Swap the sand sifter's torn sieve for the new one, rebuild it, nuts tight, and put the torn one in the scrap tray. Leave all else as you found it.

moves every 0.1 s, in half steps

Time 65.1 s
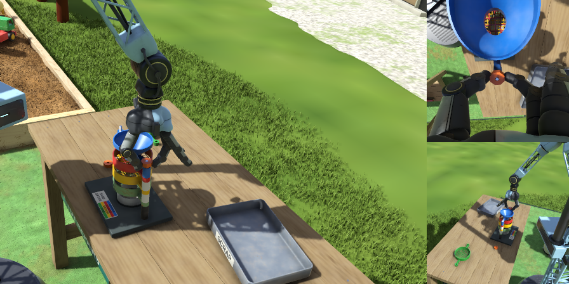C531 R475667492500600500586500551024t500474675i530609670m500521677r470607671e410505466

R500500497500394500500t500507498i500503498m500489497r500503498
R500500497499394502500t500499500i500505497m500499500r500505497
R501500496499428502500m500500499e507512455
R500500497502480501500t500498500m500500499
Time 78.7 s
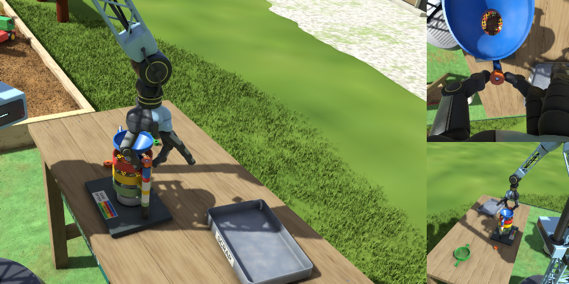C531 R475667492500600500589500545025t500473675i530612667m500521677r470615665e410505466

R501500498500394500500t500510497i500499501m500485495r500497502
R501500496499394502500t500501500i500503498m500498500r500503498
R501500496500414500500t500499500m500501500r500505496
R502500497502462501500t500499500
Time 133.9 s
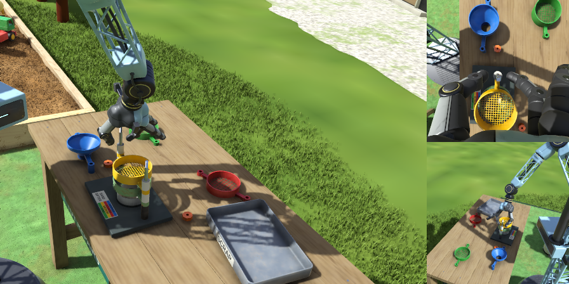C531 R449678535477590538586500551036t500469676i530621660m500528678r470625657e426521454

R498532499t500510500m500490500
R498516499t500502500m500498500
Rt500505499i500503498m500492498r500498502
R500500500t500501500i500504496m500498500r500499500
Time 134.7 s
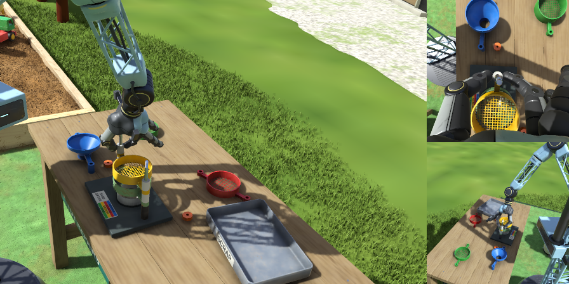C531 R449683535478590537586500551019t500477676i530624657m500519678r470619662e429524454

R500478500t500513495m500479491r500496504
R498454499i500492506r500493505
R498428499t500513495i500492506m500480492r500493505
R500414500i500492506r500492505
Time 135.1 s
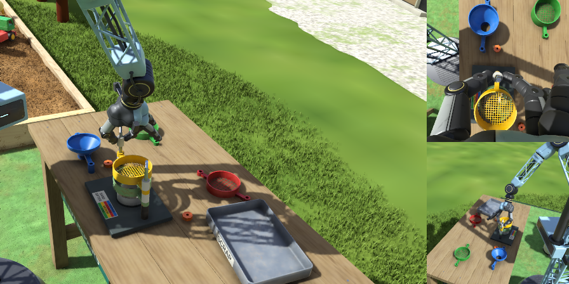C531 R449674535478590537586500551016t500478675i530615665m500517677r470613667e423518454

R500406500i500492505r500492505
R499410502i500492505r500492505
R499436512i500492505r500492505
R500472526i500492505
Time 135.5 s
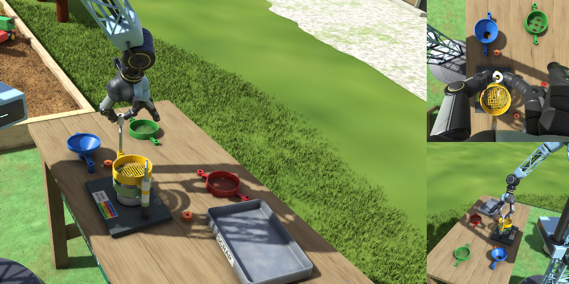C531 R449656535478590537586500551016t500478675i530606671m500517677r470604672e410507454

R499524547i500492505
R498566562
R496588570
R496590570
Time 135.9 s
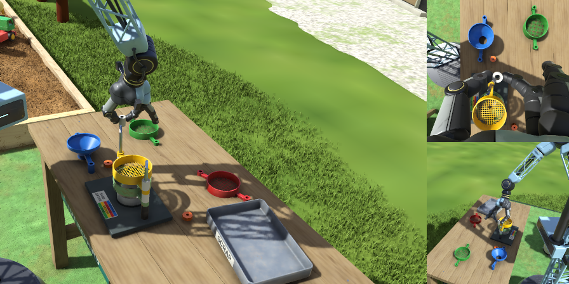C531 R449664546477590537586501551016t500478675i530599675m500517677r470600674e421515462

R494588569i500501499
R495588568
R497588569501502498500
R496588570i500498500
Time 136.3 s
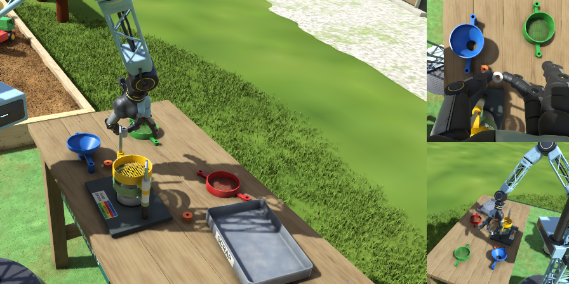C531 R448686563477590538586501551016t500478675i530599675m500517677r470600675e435530475

R497588569
R495588565i500496501
R496586548
R498580529
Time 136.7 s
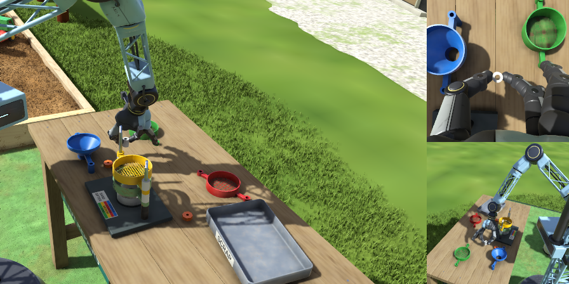C531 R447705576477590538586501551016t500478675i530595676m500517677r470600675e445545489

R500558513
R500532503
R500516500
R498512499
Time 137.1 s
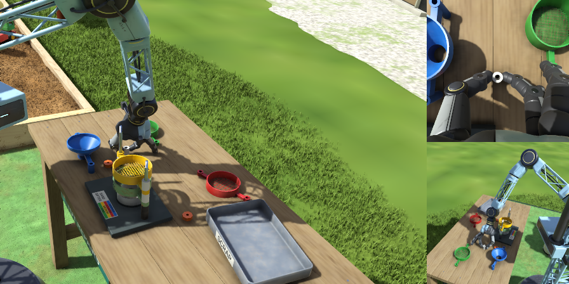C531 R447714578477590538586500551016t500478675i530594676m500517677r470600675e448553492

hold
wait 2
Rt500510497m500485494
Rt500503499m500495498
Rt500499500m500501500
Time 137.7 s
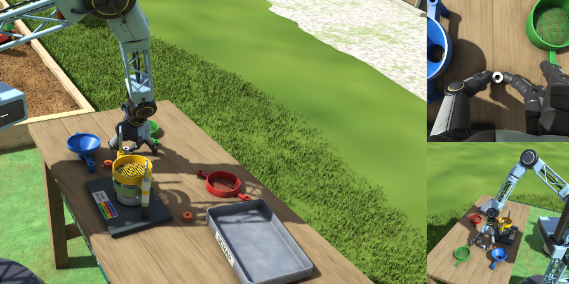C531 R447714578478590538586500551017t500478675i530594676m500518677r470600675e448553492

hold
Rt500499500
Rt500499500m500501500
Rt500497500i500502499m500503500r500502499
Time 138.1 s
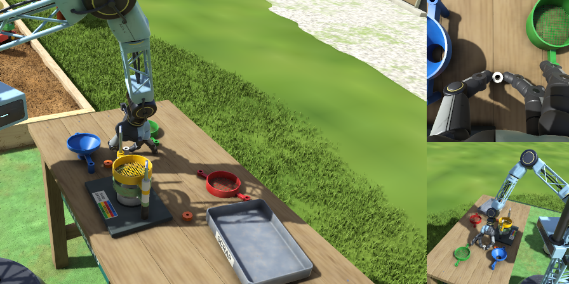C531 R447714578478590538586500551020t500476675i530594676m500520678r470600674e448553492

Rt500493500i500511495m500507500r500510494
Ri500516491m500507500r500512492
R500498500t500496500i500521488r500520485
Ri500519487r500516488
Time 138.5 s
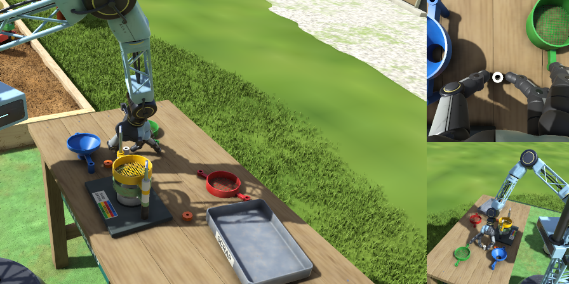C531 R447714578478590538586500551033t500471675i530613666m500527678r470616664e448553492

Ri500514490
Ri500508493r500505496
hold
R498498499i500503498r500501499
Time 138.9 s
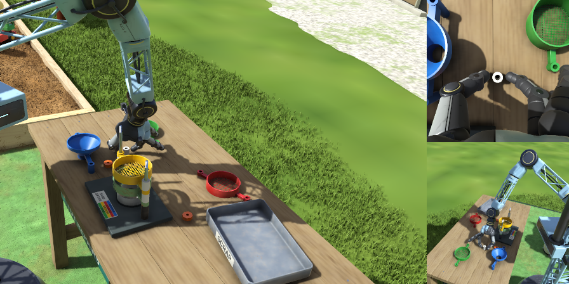C531 R447714578478590538586500551033t500471675i530623658m500527678r470624658e448553492

hold
hold
R500500500
R500490500t500499500m500501500r500502498
R500470500
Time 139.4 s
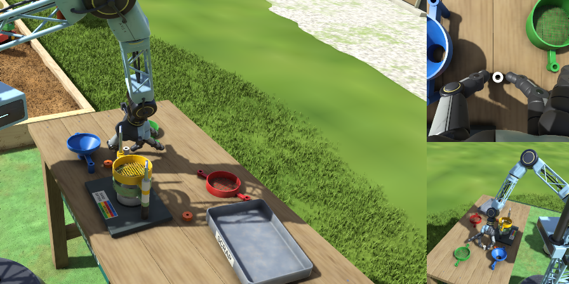C531 R447714578478590538586500551033t500471675i530625657m500527678r470623659e448553492

R507454491
R521446473
R538446451
R553450435
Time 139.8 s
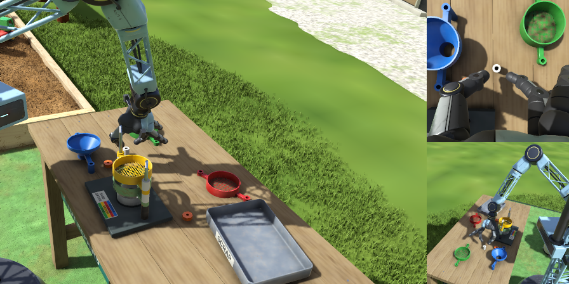C531 R451703572478590538586500551035t500470675i530625657m500528678r470623659e444544485

R561452426
R562452424
R556452422500498500500
R553452419
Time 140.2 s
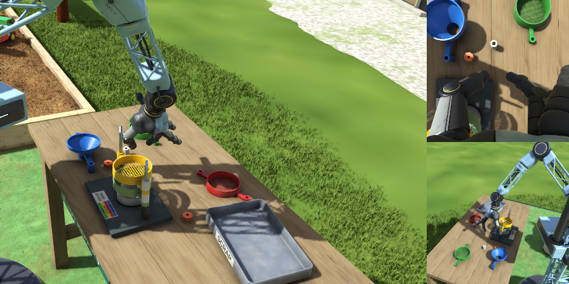C531 R464692556478590538586500551035t500470675i530625657m500528678r470623659e441538470

R546452414
R540450410
R531448408
R524448407
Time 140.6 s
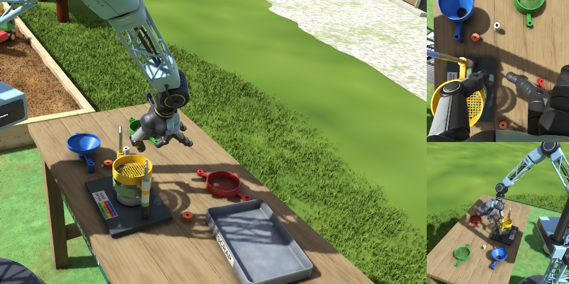C531 R473681537478590538586499551035t500470675i530625657m500528678r470623659e435532456

R518450405
R512452403
R505452402
R499450403
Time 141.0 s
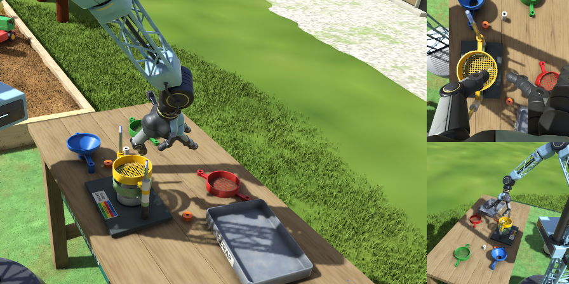C531 R476671516478590538586499551035t500470675i530625657m500528678r470623659e426524443

R497452404
R497454406
R497462419
R496472441
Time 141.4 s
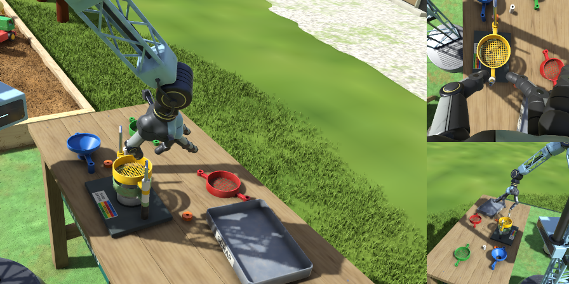C531 R475661496478590538586499551035t500470675i530625657m500528678r470623659e415518434

R499482466
R500492487
hold
hold
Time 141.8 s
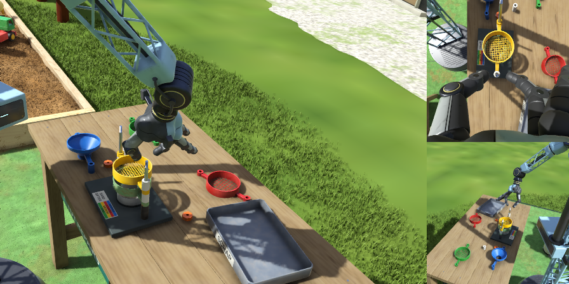C531 R475659492478590538586499551035t500470675i530625657m500528678r470623659e413517432

hold
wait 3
R500502500
hold
hold
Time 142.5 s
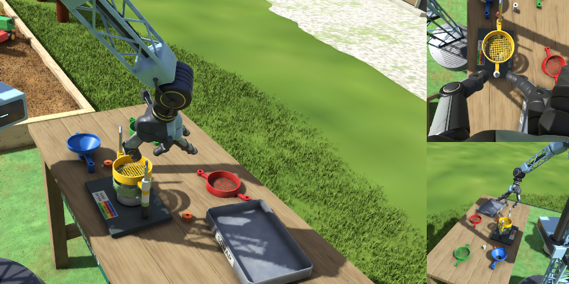C531 R475659492478590538586500551035t500470675i530625657m500528678r470623659e413517432

hold
R498518499m500499500r500502498
R498540499t500505499i500498502m500492498r500500499
R498562499t500501500i500499500m500498500r500502498
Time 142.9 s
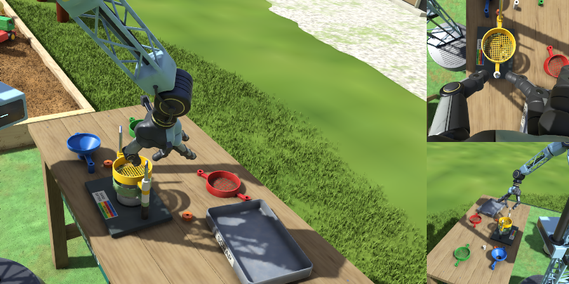C531 R475665492478590538586500551030t500471675i530624657m500525677r470621661e416519431

R498574499t500506499i500498502m500491498r500501499
R498576499t500499501i500501499m500503502r500503497
R500566500t500500501i500503497m500501501r500504496
R500548500t500502501m500500502
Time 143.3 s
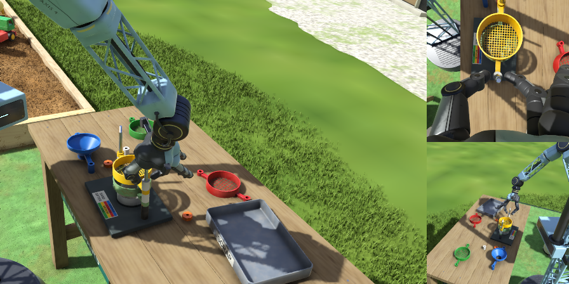C531 R475680492477590538586500551029t500472676i530622659m500524678r470619662e424529430

R500530500t500504500m500496500
R500514500t500505500m500495500
Rt500505500m500494500
Rt500505500
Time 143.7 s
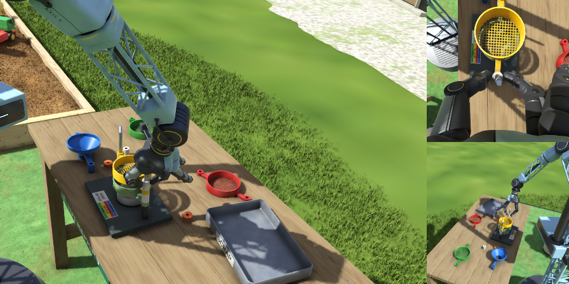C531 R475683492478590538586500551020t500477676i530621660m500520679r470619662e426531429

Rt500501500m500499500
Rt500505498i500502498m500491496r500504497
Rt500510496i500498501m500483493r500500499
R500496500t500514494i500495504m500478490r500496503
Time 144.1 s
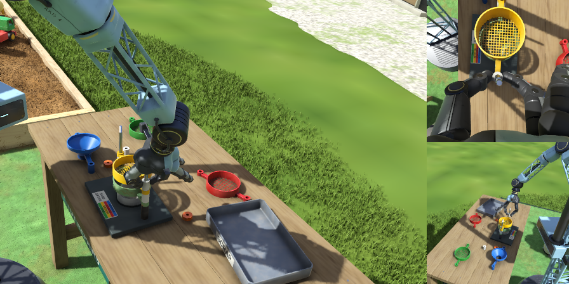C531 R475683492478590538586500551017t500478676i530617663m500518678r470620661e426531429

R500478500i500493505r500492506
R500454500t500514495i500495504m500479491r500492506
R498428499i500497502r500492506
R498412499i500499500r500492505
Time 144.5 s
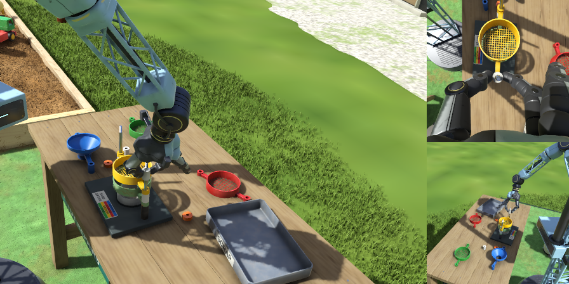C531 R475671492478590538586499551016t500479675i530608670m500518677r470611668e421525430

R500406500r500492505
R501410498i500501499r500492505
R505434491500500503500r500492505
R508468481
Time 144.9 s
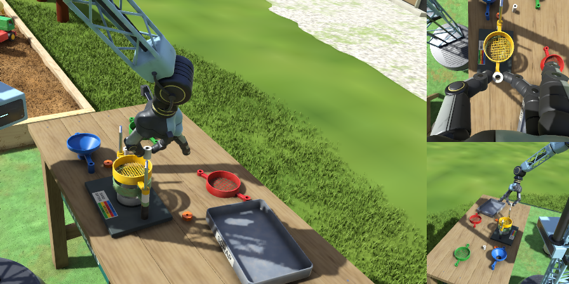C531 R475656491478590537586500551016t500479675i530603673m500518677r470603673e411515433

R514518465
R520558452
R523578444500502500500
R522582446
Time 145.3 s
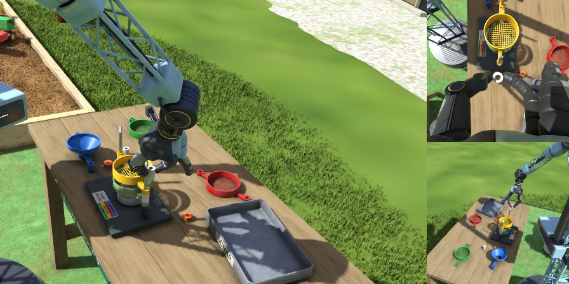C531 R479665482477590538586500551016t500479675i530603673m500518677r470599675e416522427

R516584454
R514590460
R513594467
R510596475
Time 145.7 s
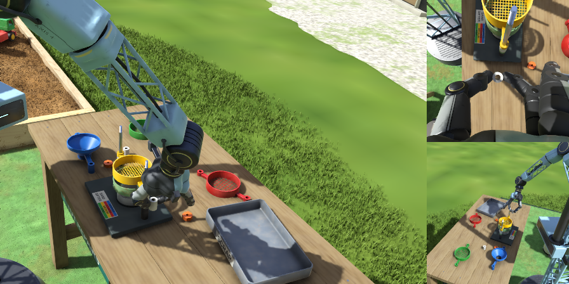C531 R483687472477590538586500551016t500479675i530603673m500518677r470599675e425536421

R508596483
R504596488
R502592494
R500582497
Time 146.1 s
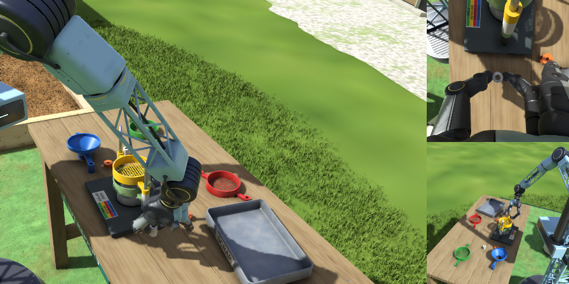C531 R484707470477590538586500551016t500479675i530603673m500518677r470599675e434551418

R500558500
R500534500
R498518499
R497512500
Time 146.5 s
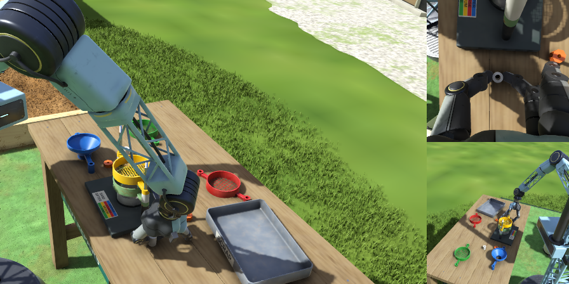C531 R484714470478590538586500550016t500479675i530603673m500518677r470599675e437558418

hold
R500502500
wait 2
Rt500507498i500502499m500489496
Rt500499500i500501500m500499500
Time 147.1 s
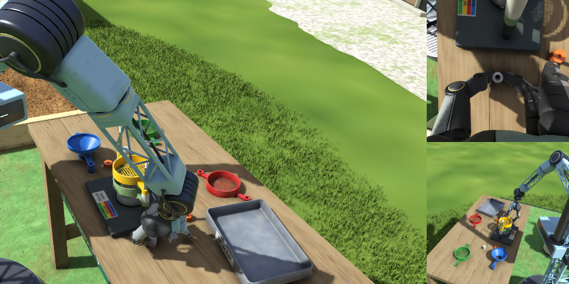C531 R484715470479590538586499550016t500479675i530603673m500518677r470600675e437558417

R500500500m500501500
Rt500499500
Ri500499500m500501500
Rt500499500i500501500m500501500r500502499
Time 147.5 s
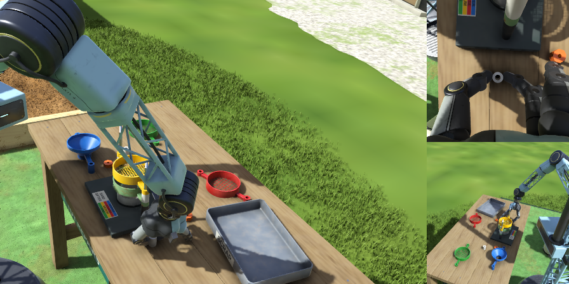C531 R484715470478590538586499551020t500477676i530603673m500520678r470600675e437558417

Rt500495500i500503499m500506500r500505497
Rt500492500i500512492m500508500r500512492
Rt500494500i500515489m500506500r500521485
R500498500t500497500r500520485
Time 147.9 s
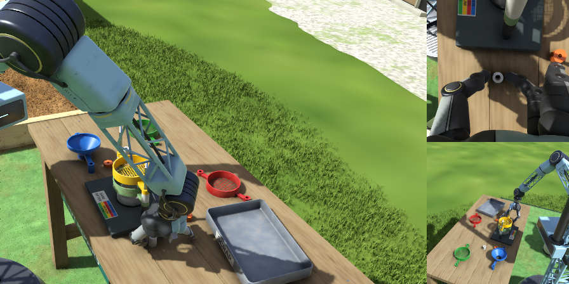C531 R484715470478590538586500550032t500471676i530610669m500527678r470610668e437558417

Ri500509493
Rr500506495
R500490500i500505496
R500470500i500505496r500501499
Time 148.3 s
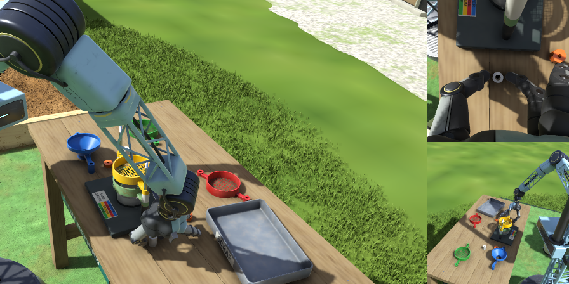C531 R484714470478590538586500550033t500471676i530616664m500527678r470624657e437557418

R500444500i500505496e478462496
R499420502i500505496
R500402500i500505495
R499394502
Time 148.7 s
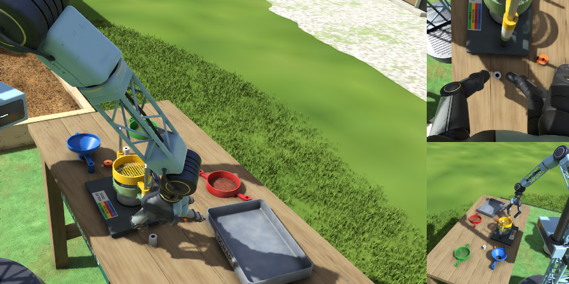C531 R484698470478590538586500550033t500471676i530621660m500527678r470624657e430545418

R498394506i500504496
R492396514
R487406523502498501500
R485418532500496500500
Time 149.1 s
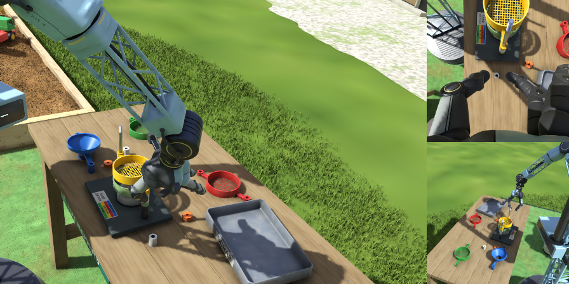C531 R482676473479590537586499551033t500471676i530621660m500527678r470624657e421530421

R483434538497490498500i500505496
R481448544492480491500
R477458546487472487500
R475464549487470485500i500501499
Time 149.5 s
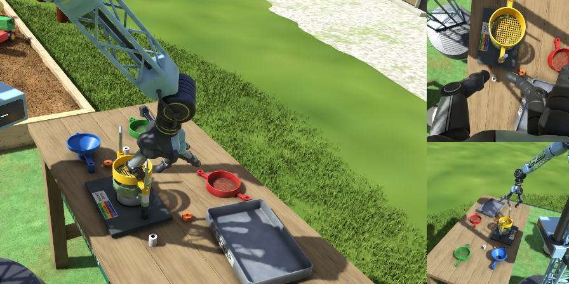C531 R478664481480594529579497562033t500471676i530625657m500527678r470624657e414518431

R473470555487470485500
R470474561487472485500
R468476567487472485500
R465480567487470485500
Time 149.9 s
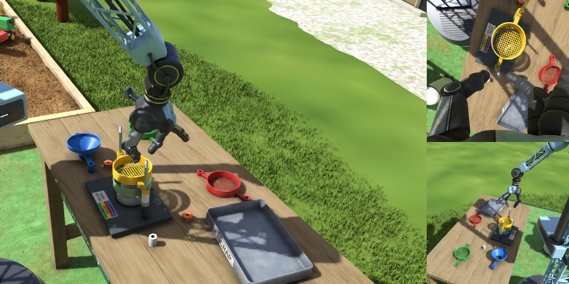C531 R472658494487598516563496578033t500471676i530625656m500527678r470624657e409508445

R464482569487470485500
R466480570487472485500
R467486565487472487500
R470498558487474487500
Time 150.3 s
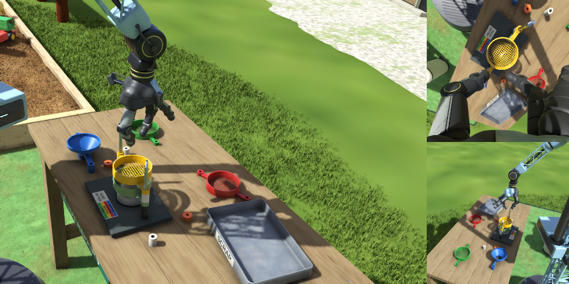C531 R464654508496600504544498590033t500471676i530625656m500527678r470624657e403501459

R478514541492482491500
R489524524497492495500
R495524506
R500512500
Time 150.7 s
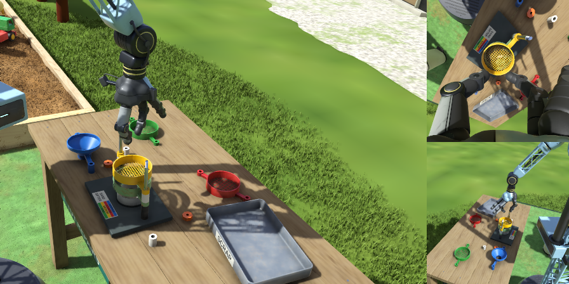C531 R461658514500600500537500593033t500471676i530625657m500527678r470624657e404501466

hold
hold
hold
Rt500497501i500498501m500503501r500499501
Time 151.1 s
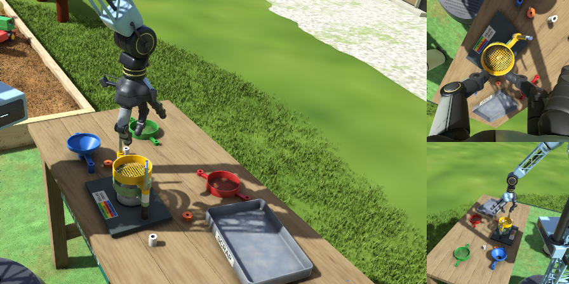C531 R461659514500600500537500593033t500471676i530625657m500527678r470624657e404501466

Rt500482506i500490508m500518505r500491508
Rt500459506i500479515m500537505r500479515
Rt500444500i500471518m500554500r500470518
Ri500474515r500474515
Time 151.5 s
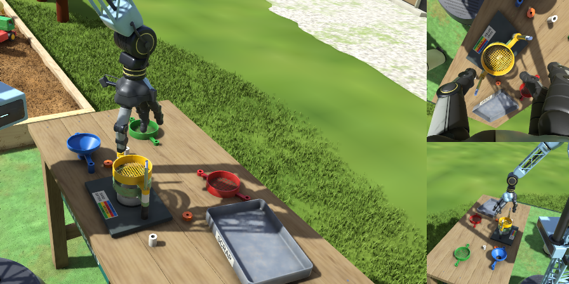C531 R461659514500600500537500593117t500430682i530602673m500570683r470601673e404501466

Rm500528495r500484508
Rt500484495m500514496
hold
hold
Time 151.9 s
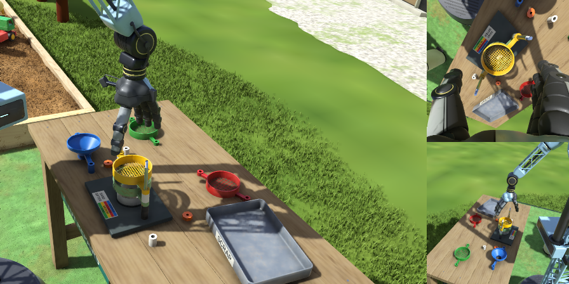C531 R461659514500600500537500593152t500409677i530591678m500590678r470591678e404501466

R500514500t500501499i500496500m500497500r500496500
R500530497t500506500i500493500m500493500r500493500
R501540498t500509500i500490500m500490500r500490500
R500540497t500510500i500490500m500489500r500490500
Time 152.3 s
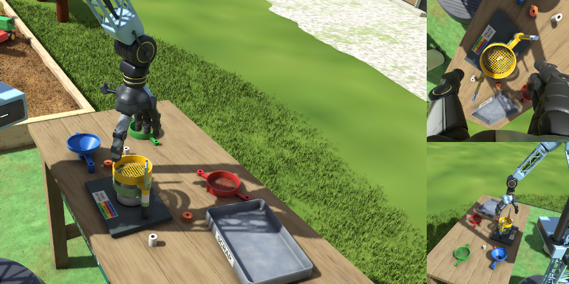C531 R462664514500600500537500593146t500414677i530584679m500583679r470584678e408504467

R498540499t500509499i500489499m500490499r500489499
R498540499t500508499i500496499m500496499r500496499
R500540500i500497500m500497500r500496500
R499538502t500498500i500499500
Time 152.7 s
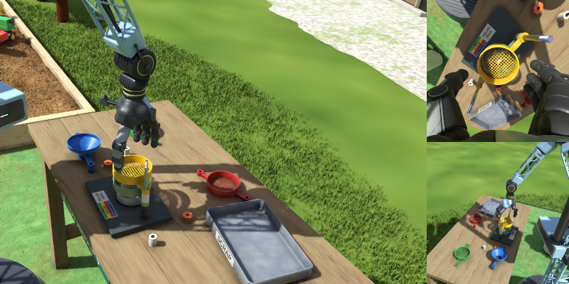C531 R461674514500600500537500593127t500424676i530575678m500574678r470574678e414508469

R500538500t500504502i500494501m500494501r500494501
R500538500t500499500i500499500m500499500r500499500
R500540500t500501500
R500538500t500507500i500497500m500498500r500498500
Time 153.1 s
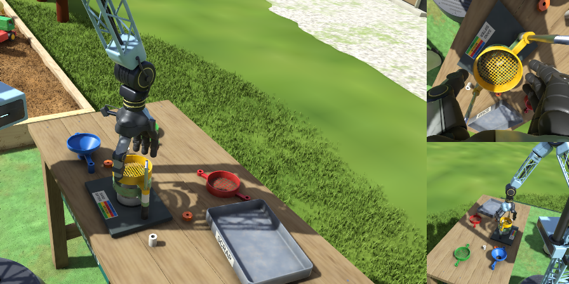C531 R462683514500600500537500593125t500424676i530572678m500572678r470572678e420513472

R498534499t500500499i500499500m500500499r500499500
R498528499t500503500i500496500m500496500r500496500
R498516499t500504500i500494500m500494500r500493500
Rt500509500i500491500m500491500r500490500
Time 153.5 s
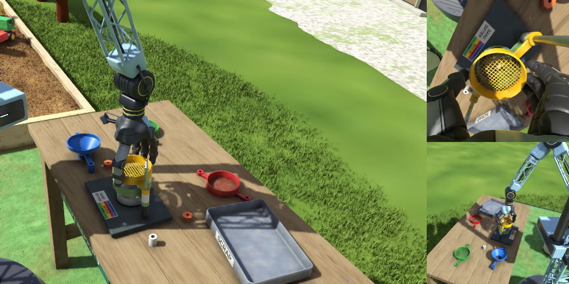C531 R461688514500600500537500593116t500428676i530567678m500567678r470567678e423516475

Rt500511500i500489500m500489500r500489500
R500500500t500509500i500489500m500501500r500490500
Rt500502500i500499500m500497500r500499500
Rt500509501i500499500m500491501r500498500
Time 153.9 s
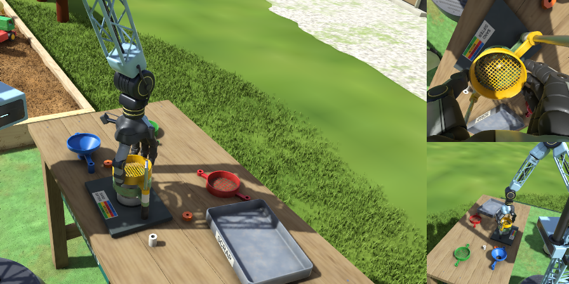C531 R461688514500600500537500593111t500432676i530560678m500566678r470559678e423516475

R500494500t500518501i500495501m500486501r500494501
R500474500i500494500m500487501r500494500
R500446500t500522500i500489500m500482500r500489500
R498420499
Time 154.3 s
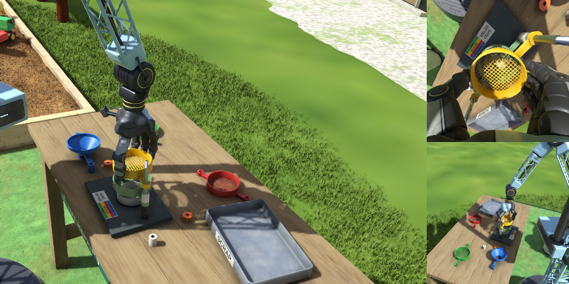C531 R462682514500600500537500593109t500433676i530559678m500565678r470558678e420513473

R498402499i500489500
R500396500m500482500
R502400501
R508430509502496501500
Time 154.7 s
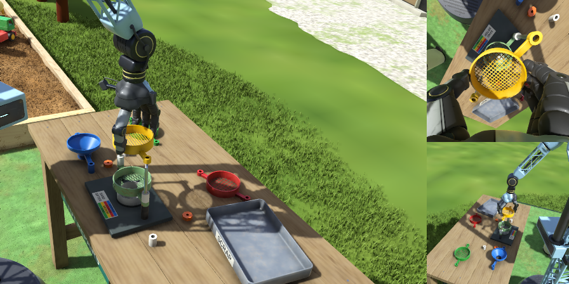C531 R462659514501600500536500593108t500433676i530558678m500565678r470558678e405502467

R519470518502492501500
R537524531499488502500
R548568543499484502500e586560516
R553588549500484500500
